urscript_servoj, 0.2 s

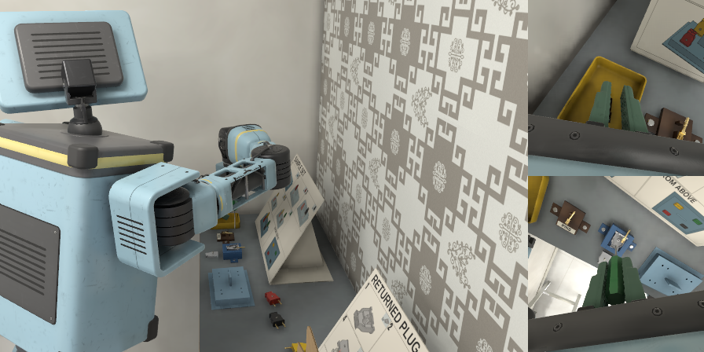R joints 104 10 -93 70 -87 88 -115, 534 -31 184, 0 -1 -100, -9 -100 1, 18. L joints 50 9 -22 66 -139 50 -26, 678 123 41, 65 -46 -61, -59 -81 0, 14. Torso joints 499. Base. Camera -632 -897 812, 79 51 -35, 55 -84 1
servoj([1.8178, 0.1721, -1.6303, 1.2159, -1.5202, 1.5402, -2.0141]) # right
rq_move(214) # right
servoj([0.8711, 0.1602, -0.3843, 1.1479, -2.4228, 0.8698, -0.4564]) # left
rq_move(222) # left
set_torso([0.499])
set_base([0.000, 0.000, 0.0000])

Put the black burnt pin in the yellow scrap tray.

rq_move(255) # right
servoj([0.8387, 0.1963, -0.3903, 1.2765, -2.3418, 0.9302, -0.4924]) # left
rq_move(215) # left
set_base([0.000, 0.000, 0.0003])
